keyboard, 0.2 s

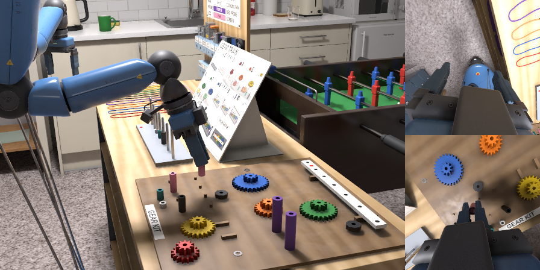R -13 427 1039, 34 94 -5, -15 0 -99, 14. L -517 370 1759, 0 100 0, 95 0 -32, 94. Base. Camera 524, -1 34 94, 100 3 0

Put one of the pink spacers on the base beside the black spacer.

R> a12 r16 w32 q2 x14
